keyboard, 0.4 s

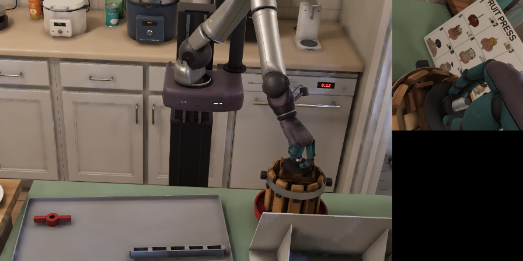R 349 909 1405, 1 100 1, 63 0 -78, 28, tips 16 24 124, 24 66 126, 7 67 125, -10 43 56, -22 42 51. Base. Camera 2005, 2 50 86, 100 -5 0

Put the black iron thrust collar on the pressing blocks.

> z7 thumb -4 -33 10 index 3 20 5 middle 0 18 6
